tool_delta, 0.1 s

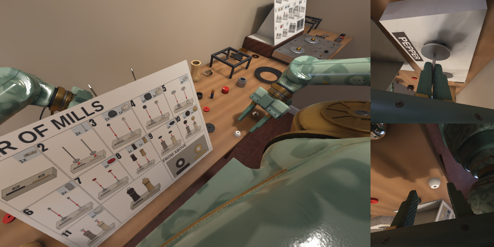R 227 383 288, -53 79 -29, 49 1 -87, 49. L -262 353 301, 60 76 24, -37 -1 93, 5. Base. Head -39 53. Camera 427, 0 80 60, 100 0 0

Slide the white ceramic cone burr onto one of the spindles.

R500504502498500498500 L500500500500500500496 B500500500
